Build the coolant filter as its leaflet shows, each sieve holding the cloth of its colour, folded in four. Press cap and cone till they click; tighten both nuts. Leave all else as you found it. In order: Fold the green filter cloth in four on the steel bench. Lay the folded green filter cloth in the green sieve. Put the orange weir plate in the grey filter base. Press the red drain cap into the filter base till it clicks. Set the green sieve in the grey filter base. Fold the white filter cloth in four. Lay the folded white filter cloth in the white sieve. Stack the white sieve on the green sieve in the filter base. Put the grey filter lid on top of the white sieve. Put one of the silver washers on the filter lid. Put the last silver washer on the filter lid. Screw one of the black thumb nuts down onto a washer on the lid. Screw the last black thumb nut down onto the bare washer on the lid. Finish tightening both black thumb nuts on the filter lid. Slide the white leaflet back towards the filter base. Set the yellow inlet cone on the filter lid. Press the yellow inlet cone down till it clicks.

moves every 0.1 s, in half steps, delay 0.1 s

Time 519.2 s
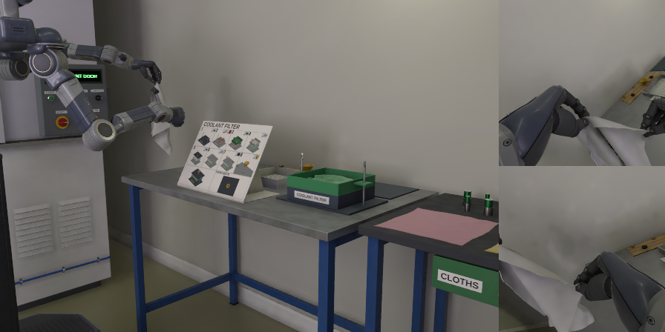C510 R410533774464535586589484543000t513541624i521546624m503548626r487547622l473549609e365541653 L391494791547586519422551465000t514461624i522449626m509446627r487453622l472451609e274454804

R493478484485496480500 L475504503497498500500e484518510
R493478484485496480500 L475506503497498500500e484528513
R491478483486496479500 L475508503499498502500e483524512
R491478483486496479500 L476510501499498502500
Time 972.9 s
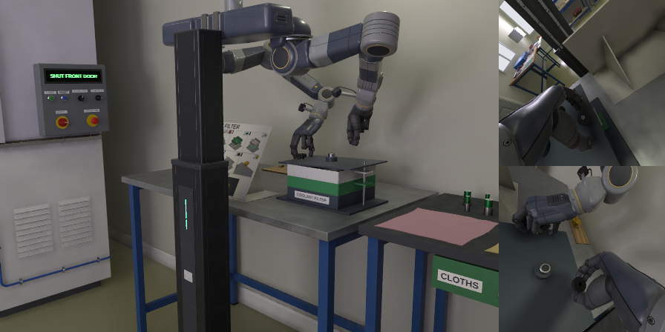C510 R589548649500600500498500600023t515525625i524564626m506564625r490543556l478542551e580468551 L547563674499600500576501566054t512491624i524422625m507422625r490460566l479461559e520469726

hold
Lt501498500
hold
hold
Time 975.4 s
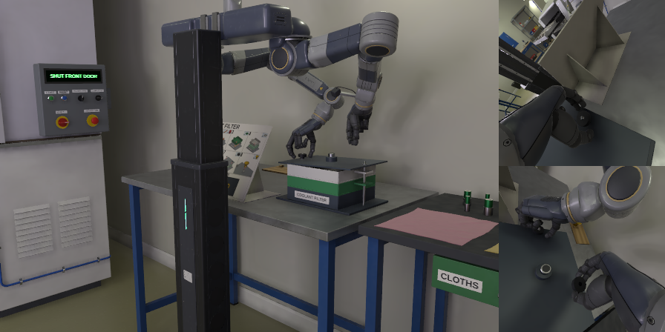C510 R589548649500600500498500600023t515525625i524564626m506564625r490543556l478542551e580469552 L547563675500600500600500508047t515484624i524422625m507422625r490460566l479461559e527472715

hold
L497498498
hold
hold
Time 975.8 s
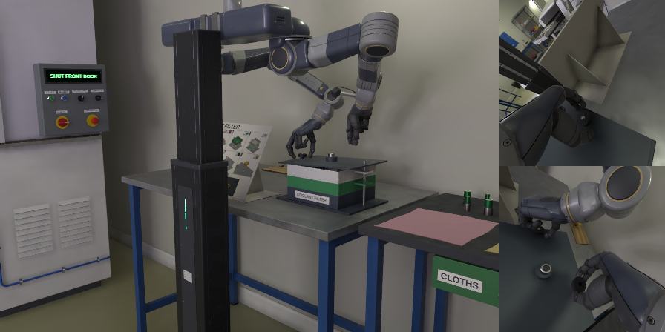C510 R589548649500600500498500600023t515525625i524564626m506564625r490543556l478542551e580469551 L547563674500600500600500509047t515484624i524422625m507422625r490460566l479461559e527472715

L497500500
Lt500498500i500502500m500502500
Lt500495500i500505500m500505500
hold
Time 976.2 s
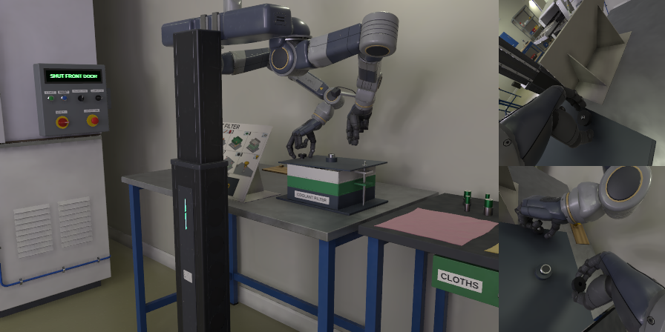C510 R589548649500600500498500600023t515525625i524564626m506564625r490543556l478542551e580469551 L547564674500600500600500509044t515483624i524424625m507424625r490460566l479461559e527472715

Lt500496500i500505500m500504500
Lt500496500i500505500m500504500
Li500505500m500504500
Lt500496500i500505500m500504500
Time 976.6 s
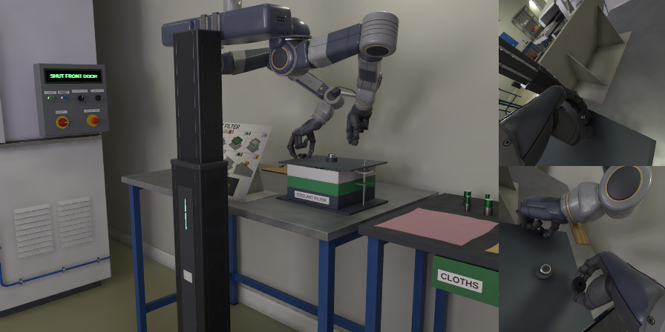C510 R589548649500600500498500600023t515525625i524564626m506564625r490543556l478542551e580469551 L547564674500600500600500509034t515479624i524430625m506428625r490460566l479461559e527472715

Lt500496500i500505500m500504500
Lt500496500i500505500m500504500
Lt500496500i499500500m500504500
Lt500501500i500499500m500504500
Lt500499499i500502499m500499500
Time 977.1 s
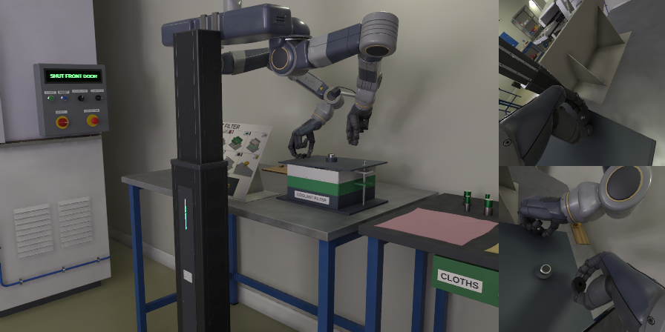C510 R589548649500600500498500600023t515525625i524564626m506564625r490543556l478542551e580469551 L547563674500600500600500509027t515475625i524433626m506434625r490460566l479461559e527472715

Lt501485497i499510498m500505498r500500499l500500499
Lt503470490i498516495m499512494r500500497l500500497
Lm499513495
Lt503469488i497516494m499515494r500500497
Lt503469488i497517495r500500497l501499498
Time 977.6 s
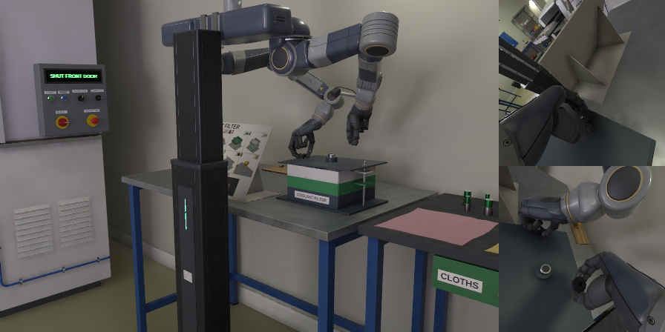C510 R589548649500600500498500600023t515525625i524564626m506564625r490543556l478542551e580469551 L547564674500600500600500509023t516473624i524435625m506435624r490460564l479461557e527472715

Lt503468487i497517494l501499498
Lt503467486m500515493r500500497l501499498
Lt503466485i497518493m500516493r500500497l500500498
L496498499500510500500t504464484i497519493m499517492l500500498
